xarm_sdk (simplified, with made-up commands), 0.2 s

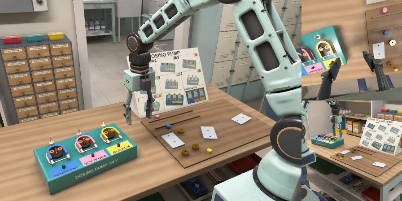R 515 165 147, 0 1 -100, 10 -100 -1, 76. Base. Camera -208 512 635, 78 -42 -46, -47 -88 3
arm.set_servo_cartesian([515.2, 164.5, 146.6, -179.7, -0.1, 5.7])
arm.set_gripper_position(468)
base.move(0.0, 0.0, 0.0)

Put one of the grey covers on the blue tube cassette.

arm.set_servo_cartesian([497.1, 100.0, 131.1, -179.9, 0.1, 4.2])
